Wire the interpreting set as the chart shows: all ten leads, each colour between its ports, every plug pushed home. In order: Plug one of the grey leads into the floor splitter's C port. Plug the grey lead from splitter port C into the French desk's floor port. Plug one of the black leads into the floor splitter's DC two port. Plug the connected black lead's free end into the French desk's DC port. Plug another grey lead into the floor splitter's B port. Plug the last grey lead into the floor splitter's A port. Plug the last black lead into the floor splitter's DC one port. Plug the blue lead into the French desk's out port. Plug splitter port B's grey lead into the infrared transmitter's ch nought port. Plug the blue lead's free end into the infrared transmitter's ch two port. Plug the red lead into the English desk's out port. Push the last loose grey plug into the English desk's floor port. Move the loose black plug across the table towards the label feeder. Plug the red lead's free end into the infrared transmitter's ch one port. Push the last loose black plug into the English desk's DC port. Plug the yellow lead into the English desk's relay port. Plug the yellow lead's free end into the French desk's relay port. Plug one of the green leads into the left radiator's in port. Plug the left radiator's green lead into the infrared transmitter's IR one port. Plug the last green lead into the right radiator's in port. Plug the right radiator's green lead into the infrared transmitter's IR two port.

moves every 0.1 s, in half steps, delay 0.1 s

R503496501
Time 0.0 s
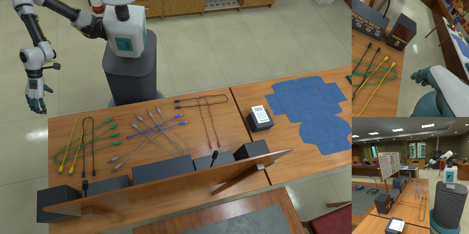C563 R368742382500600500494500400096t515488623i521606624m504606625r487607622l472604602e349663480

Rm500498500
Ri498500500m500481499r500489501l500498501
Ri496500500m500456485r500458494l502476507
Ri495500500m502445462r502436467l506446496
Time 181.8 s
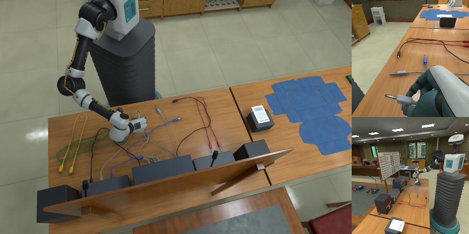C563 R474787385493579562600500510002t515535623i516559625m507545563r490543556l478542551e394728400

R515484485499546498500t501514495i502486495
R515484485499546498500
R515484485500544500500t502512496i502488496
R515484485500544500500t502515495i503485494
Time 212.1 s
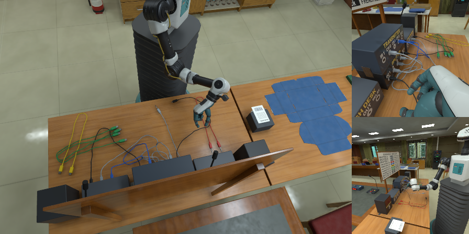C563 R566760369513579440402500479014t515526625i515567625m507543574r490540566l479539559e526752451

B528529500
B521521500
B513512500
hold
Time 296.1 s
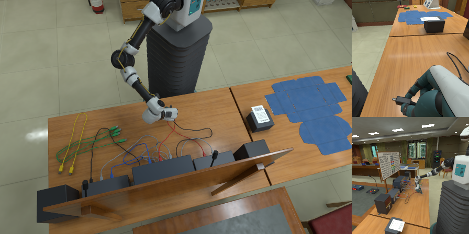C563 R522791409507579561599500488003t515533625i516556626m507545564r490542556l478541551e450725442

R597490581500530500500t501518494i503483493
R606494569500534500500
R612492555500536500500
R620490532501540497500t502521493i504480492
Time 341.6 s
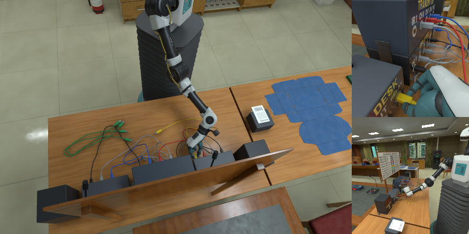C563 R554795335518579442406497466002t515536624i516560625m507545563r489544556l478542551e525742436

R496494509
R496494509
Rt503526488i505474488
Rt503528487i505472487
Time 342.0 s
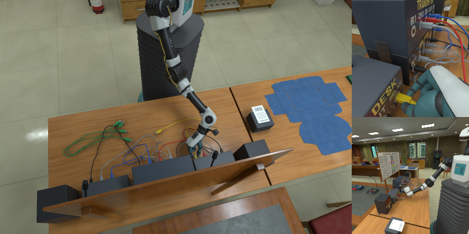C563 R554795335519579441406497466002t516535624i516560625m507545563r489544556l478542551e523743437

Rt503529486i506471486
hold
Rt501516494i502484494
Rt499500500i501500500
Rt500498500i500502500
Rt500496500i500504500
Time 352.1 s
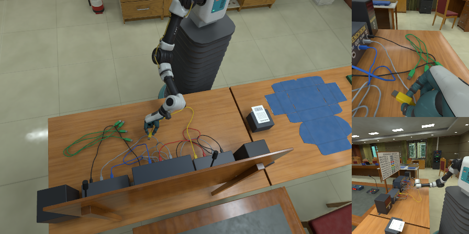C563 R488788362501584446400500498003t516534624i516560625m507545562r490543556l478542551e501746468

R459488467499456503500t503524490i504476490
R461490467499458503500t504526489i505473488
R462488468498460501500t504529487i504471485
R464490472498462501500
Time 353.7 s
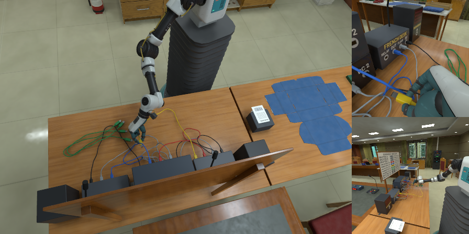C563 R477786352521584450410498457003t514534624i516560625m507545562r490543556l478542551e484736468

hold
R501496502
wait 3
R502496504 B500499501
B499498501
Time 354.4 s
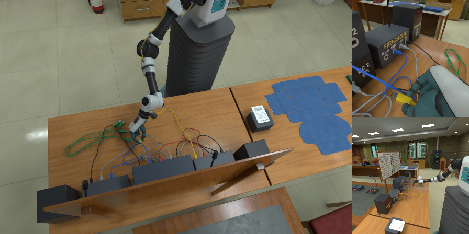C563 R477786353521584450410498457003t514534624i516560625m507545562r490543556l478542551e484736468

R505496504 B499497502
R505496504 B498496502
R507496508 B498495503
R507498508 B498494503
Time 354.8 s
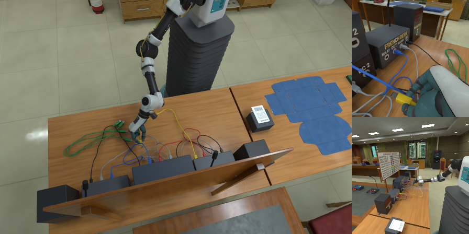C563 R477786352522584450410498457003t514534624i516560625m507545562r490543556l478542551e482736468

R508496510500502500500 B498494503
R508496507 B497493503
R510496510 B496492504
R510496510500502500500 B496491505
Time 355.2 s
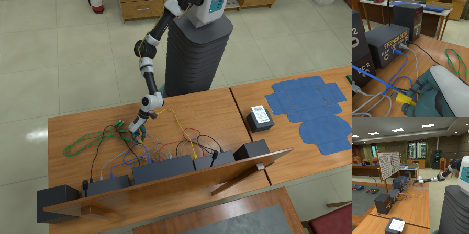C563 R477786352522584450410498457003t514534624i516560625m507545562r490543556l478542551e479736468

R509498513 B496491506
R511496512 B496490506
R513496511500502500500 B496489506
R513494511 B495488506
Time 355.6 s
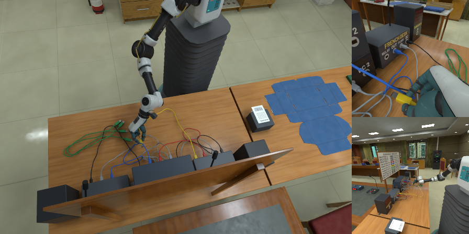C563 R478786353522584450410498456003t514534624i516560625m507545562r490543556l478542551e475737467

R512498514500504500500 B495488506
R513496516 B495487507
R516496516500504500500 B495487507
R515496515 B494486508
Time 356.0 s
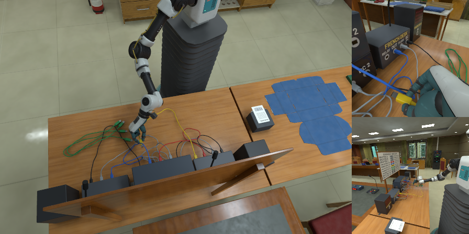C563 R477786353522584450410498457003t514534624i516560625m507545562r490543556l478542551e471738466

R516498516500504500500 B494486508
R516498516 B494485508
R519498517500504500500 B494485508
R516496516 B493484509
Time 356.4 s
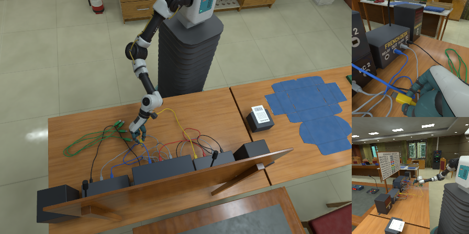C563 R478786352522584450410498457003t514534624i516560625m507545562r490543556l478542551e466739465

R516496516501504502500 B493484509
R515496519 B493484509
R518498520500504500500 B494484509
R519498519500504500500 B493483509
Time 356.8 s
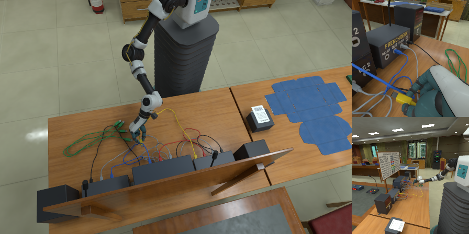C563 R478786353522584451410497456003t514534624i516560625m507545562r490543556l478542551e462741463

R519498517500504500500 B493483509
R518496515500504500500 B493483509
R518496520500504500500 B493483509
R519496519500504500500 B493482509
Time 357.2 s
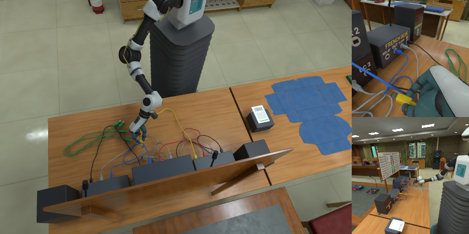C563 R478786353522584450410498457003t514534624i516560625m507545562r490543556l478542551e458743461

R518496520500504500500 B493483509
R517498518500504500500 B493483510
R519498517500504500500 B493483510
R519496517 B493483509
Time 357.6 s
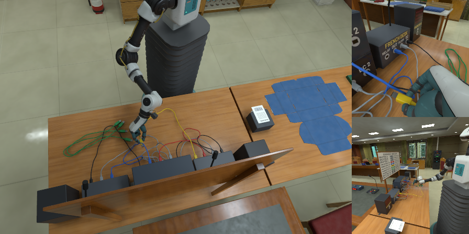C563 R478786353522584450410498457003t514534624i516560625m507545562r490543556l478542551e454745459

R517498518500504500500 B494483509
R517498518 B494484509
R519498517500504500500 B493484509
R519498517500504500500 B493484508
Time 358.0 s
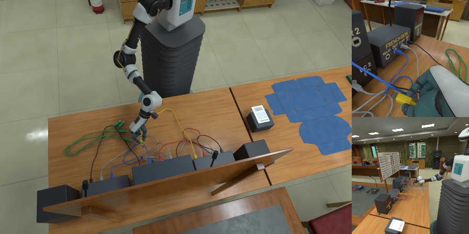C563 R478786352522584450410498456003t514534624i516560625m507545562r490543556l478542551e451747458

R517494518 B494484508
R514496517500504500500 B494485508
R516498516 B494485509
R516498516500504500500 B494486508
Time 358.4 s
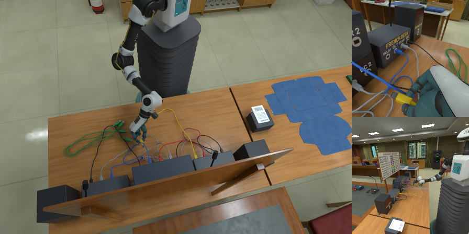C563 R478786353522584450410498457003t514534624i516560625m507545562r490543556l478542551e448749456

R518498515 B494486508
R514496513500504500500 B495487507
R514496513 B495487507
R514498513 B495488506
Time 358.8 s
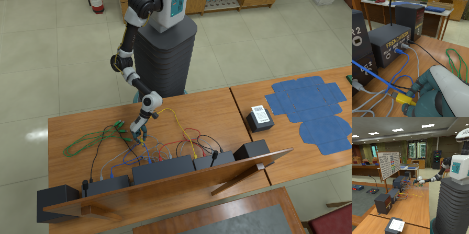C563 R479786353522584450410498457003t514534624i516560625m507545562r490543556l478542551e447751454

R514498513500502500500 B495489506
R511496512 B496490506
R511496512500502500500 B496490505
R510496510500502500500 B496491505
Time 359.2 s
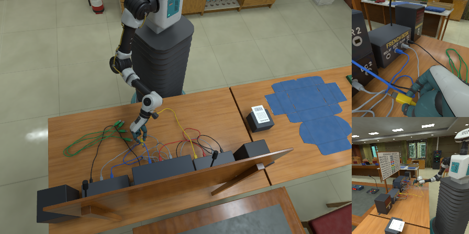C563 R479786353522584451410498456003t514534624i516560625m507545562r490543556l478542551e445752454

R509498509 B496491505
R508498510500502500500 B497492504
R508498510 B498493503
R507498508500502500500 B498495503
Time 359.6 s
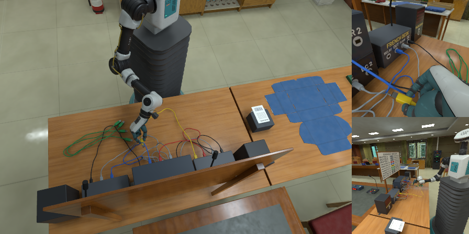C563 R479786353522584451410498456003t514534624i516560625m507545562r490543556l478542551e444753453

R508496507 B498495503
R507496505 B498496503
R505496504 B498496502
R502498504
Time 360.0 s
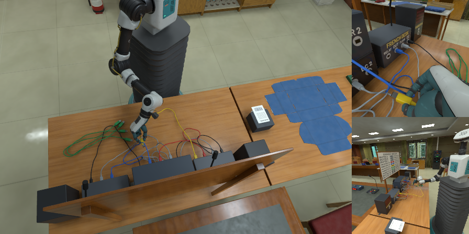C563 R479786353522584451410498456003t514534624i516560625m507545562r490543556l478542551e444754452

B499498501
R504498503
hold
hold
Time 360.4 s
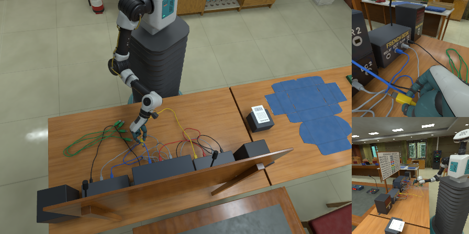C563 R479786353522584451410498456003t514534624i516560625m507545562r490543556l478542551e444754452

hold
R501496502
hold
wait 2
R484494488
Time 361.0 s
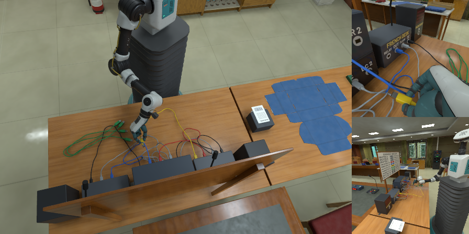C563 R479786353522584451410498456003t514534624i516560625m507545562r490543556l478542551e444754452

R466490471
R439486451502502499500
R425484438
R413482429
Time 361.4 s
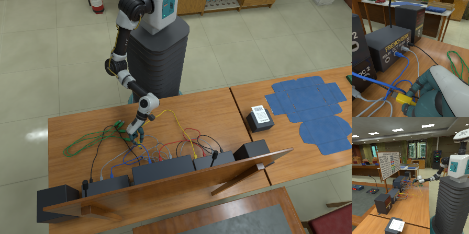C563 R472785347523584451410499456003t514534624i516560625m507545562r490543556l478542551e435748445

R413482424
R421488422498502501500t503518494i503482494
R434496420497502504500t504522492i504479492
R462514427t504525490i504476490
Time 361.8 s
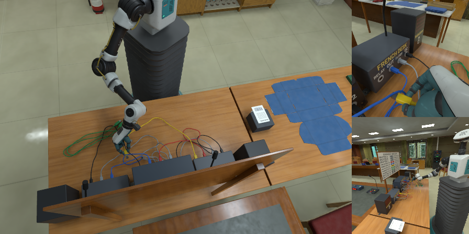C563 R456783332522584451410499457003t514534624i516559625m507545562r490543556l478542551e427738435

R488530436t504528488i504473487
R507544451t505531486i502471485
R512546464t507532486i502470484
R511544478
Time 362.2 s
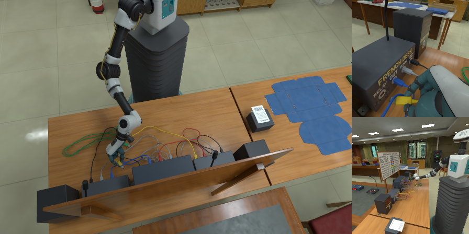C563 R453790319521584450410498457001t509536623i518558625m507545562r490543556l478542551e439741430

R508536489
R504522498t510525490i503476489
Rt509517495i502484494
Rt509515496i501486495
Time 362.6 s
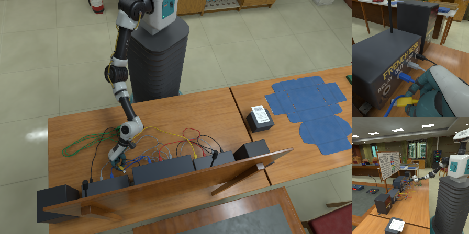C563 R454795317521584450410497457001t508535623i517558625m507545562r490543556l478542551e444742429

hold
hold
hold
hold
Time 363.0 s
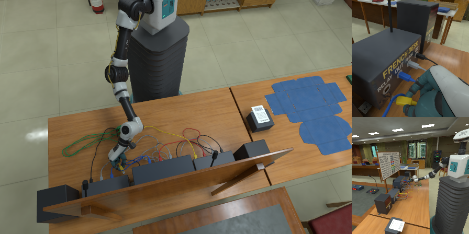C563 R454795318521584450410497457003t512533624i516558625m507545562r490543556l478542551e444742429

hold
R502496499499504498500
R503496496499512498500
R504494495498520496500
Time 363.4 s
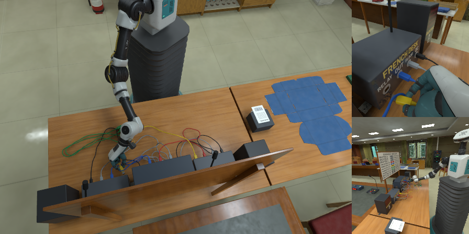C563 R454795317521584450409498459003t512533624i516559625m507545562r490543556l478542551e446742429

R506494494499526494500
R503494494499528494500
R505494493499526494500
R504494495498520496500
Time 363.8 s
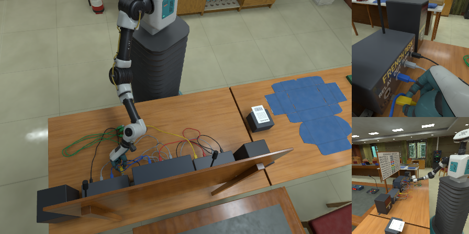C563 R454795316515583446403501474003t512533625i516558625m507545562r490543556l478542551e453742425

R503494496499514498500
R500496500499508498500
hold
hold
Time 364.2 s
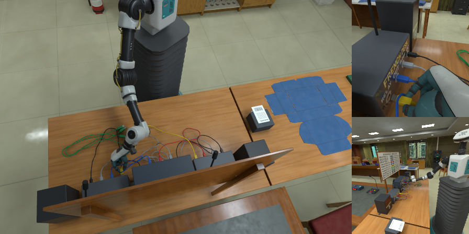C563 R454795315512582444402502482003t512533625i516558625m507545562r490543556l478542551e456741424

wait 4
R498494501
hold
hold
hold
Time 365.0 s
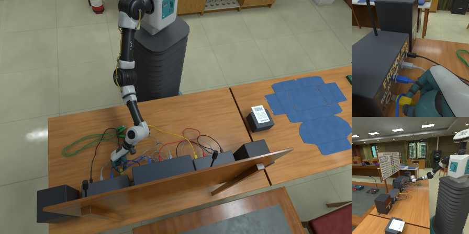C563 R454794315512582444402502482003t512533625i516558625m507545562r490543556l478542551e456741424

R501498502501498497500
R500498500500496496500
R501498497499496494500
R502498495500498496500
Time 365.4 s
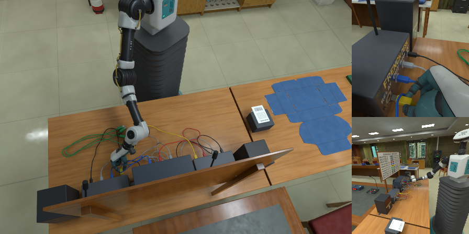C563 R454795314515582445402505481003t512533625i516558625m507545562r490543556l478542551e455741424

R502498492
R502496492
R503496494
hold
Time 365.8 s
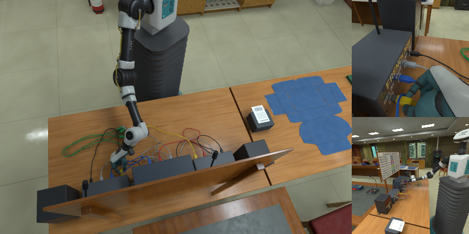C563 R455795313516582445402506480003t512533625i516558625m507545562r490543556l478542551e456740422

Rt505519494i503483494
Rt506522492i504480492
Rt506525490i504477490
Rt506528489i504474488
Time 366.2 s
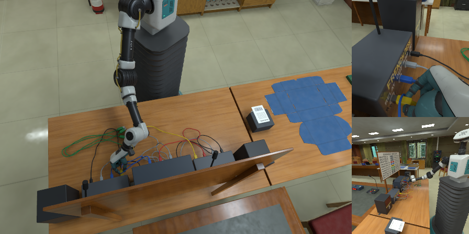C563 R454795313516582445402506481002t512534624i519559626m507545562r490543556l478542551e457740422

Rt506530487i502471485
Rt507533485i504468483
Rt507529488i505472487
Rt507531486i505470485
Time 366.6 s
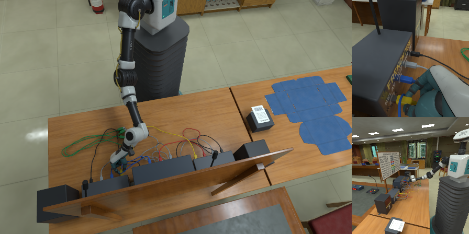C563 R455795312516582445402506481002t511534624i516558625m507545562r490543556l478542551e457740422

Rt508533485i506469484
hold
R504496500
R507494496
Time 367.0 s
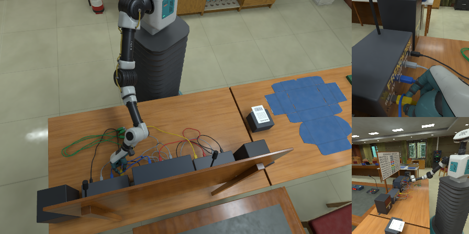C563 R455795312516582445402506481002t511535624i516558625m507545562r490543556l478542551e457740422

R511494492
R514494488
R516494487
R514494488
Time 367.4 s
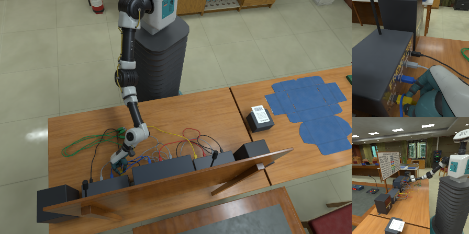C563 R455795311515582445402506481002t511535624i516559626m507545562r490543556l478542551e459739421

R515494485
R515494481
R515494481
hold
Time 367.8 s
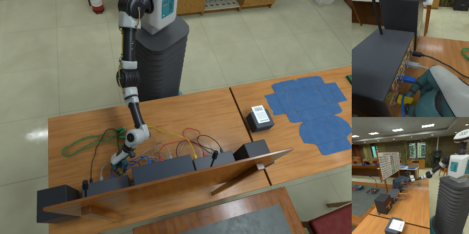C563 R456795310515582445402506482001t509536624i516559626m507545562r490543556l478542551e462737419

hold
hold
hold
hold
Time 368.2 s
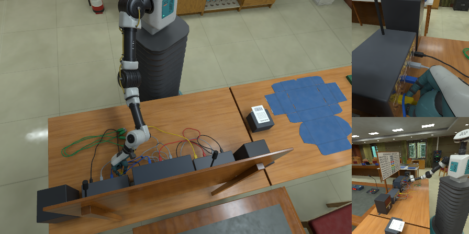C563 R456795309515582445402506481001t509536624i516560626m507545562r490543556l478542551e463737418

R507494496
R505496502
R501496506
R499496510
